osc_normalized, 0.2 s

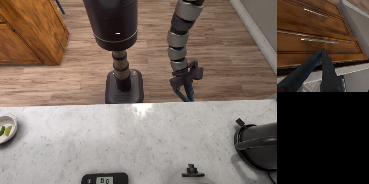R 513 427 827, 64 35 -68, -48 87 0, 0. Camera 797 115 1518, -47 3 -88, 4 100 1

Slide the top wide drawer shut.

[0.095, -0.006, -0.002, 0.000, 0.000, 0.000, 1.00]
